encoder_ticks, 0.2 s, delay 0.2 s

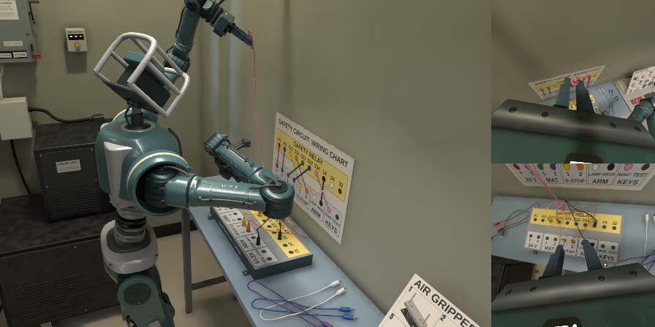R joints 88 35 -76 141 63 -95 82, 362 -58 1142, 54 21 -81, 35 -94 0, 36. L joints 136 25 -60 76 88 -101 30, 427 93 1597, 77 -30 -56, -43 -90 -11, 13. Torso joints 490. Base. Camera -130 -1184 1774, 37 83 -42, 92 -39 3
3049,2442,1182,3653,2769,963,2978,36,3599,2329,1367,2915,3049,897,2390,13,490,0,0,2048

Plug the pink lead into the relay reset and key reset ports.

3049,2442,1182,3653,2769,963,2979,36,3609,2235,1368,2901,3051,945,2493,0,490,0,0,2048
